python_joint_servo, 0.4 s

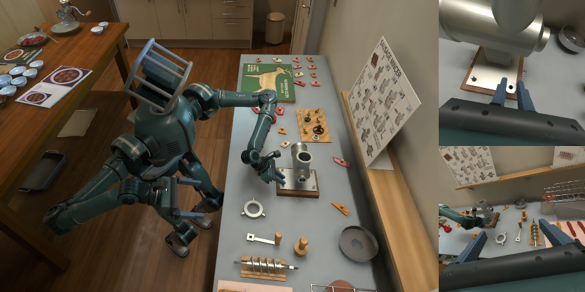R joints 94 86 -61 124 -68 51 -2, 431 -240 371, 66 64 -40, 70 -72 0, 110. L joints 95 32 -107 109 -134 91 114, 533 180 88, 60 37 -70, 52 -85 0, 21. Torso joints 345. Base. Camera 806 -557 1118, -45 52 -73, 79 61 -5
right.servo_j([1.647, 1.504, -1.068, 2.158, -1.180, 0.884, -0.035])
right.gripper.move(0.110)
left.servo_j([1.651, 0.566, -1.876, 1.911, -2.335, 1.596, 1.985])
left.gripper.move(0.021)
torso.move(0.345)
base.move(0.000, 0.000, 0.000)

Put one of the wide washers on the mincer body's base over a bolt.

left.servo_j([1.620, 0.561, -1.892, 1.871, -2.369, 1.564, 1.982])
left.gripper.move(0.019)
